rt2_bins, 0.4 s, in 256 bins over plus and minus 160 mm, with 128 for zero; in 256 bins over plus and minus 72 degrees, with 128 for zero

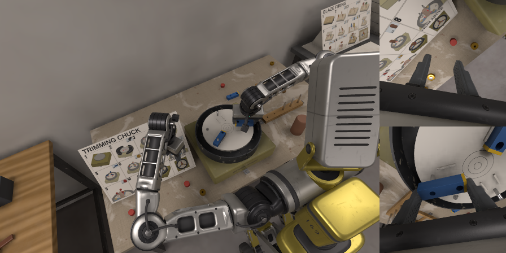R 367 24 191, 23 -12 -97, 49 87 1, 76. L 347 365 223, 0 0 -100, -86 -51 0, 40. Base. Camera -42 385 895, 57 -16 -80, -42 -90 -12

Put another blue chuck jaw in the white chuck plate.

0 128 128 121 128 128 128 102 128 128 128 128 128 128 162 128 128 128
